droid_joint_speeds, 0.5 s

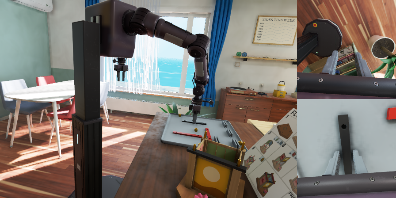R joints 61 53 -102 72 -52 -6 -14, 453 -380 21, 0 0 -100, -85 -53 0, 27. L joints 84 69 -105 136 -77 -16 66, 299 236 217, 0 0 -100, 100 1 0, 36. Torso joints 941. Base. Camera -528 -886 422, 70 67 -25, 70 -71 7

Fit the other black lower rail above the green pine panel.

[0.01, 0.02, 0.01, 0.03, -0.02, -0.01, 0.01, 0.93, 0.00, 0.00, 0.00, 0.00, 0.00, 0.00, 0.00, 0.67, 0.000, 0.000, 0.000, 0.000]
